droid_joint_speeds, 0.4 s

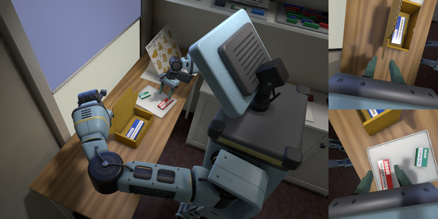R joints 68 55 -70 94 89 -73 -49, 467 -278 101, 5 35 -94, 99 -12 1, 58. L joints 97 30 -90 74 101 -79 -41, 553 149 211, 2 -26 -97, -99 -10 1, 34. Torso joints 519. Base. Camera 75 561 987, 28 -61 -74, -86 -50 8

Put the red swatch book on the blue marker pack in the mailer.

[-0.07, 0.17, 0.05, -0.04, 0.07, 0.03, -0.12, 0.48, 0.00, 0.00, 0.00, 0.00, 0.00, 0.00, 0.00, 0.69, 0.000, 0.000, 0.000, 0.000]
